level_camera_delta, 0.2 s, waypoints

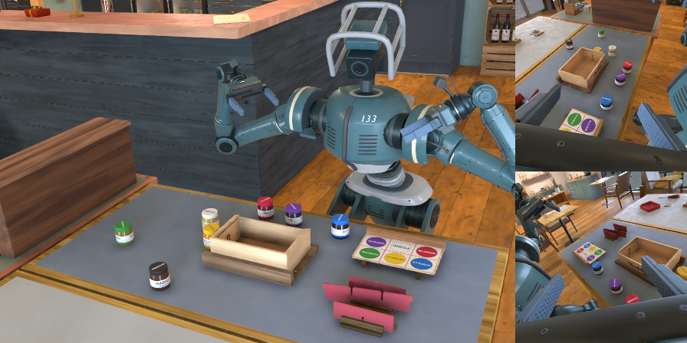R -25 511 1672, 46 33 -82, -88 7 -47, 110. L 363 527 1404, -87 48 5, 17 21 96, 110. Base. Camera 840, -2 40 92, 100 5 0

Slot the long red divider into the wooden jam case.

R500500501500500500500 L500499501500500500500 B529508500
